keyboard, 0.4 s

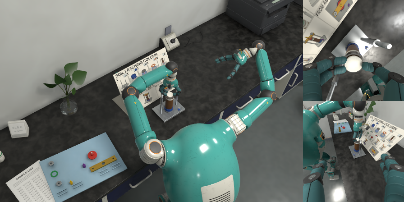R 458 1322 1393, -80 55 -25, -32 -4 95, 126, tips 0 -75 146, 12 74 147, -12 74 147. L 147 1489 1331, 3 100 1, 98 -3 -21, 32, tips 0 26 130, 12 -22 130, -12 -23 131. Base. Camera 2467, 2 76 65, 100 -2 0

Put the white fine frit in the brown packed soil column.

L> x3 thumb 0 3 1 middle 0 -1 1
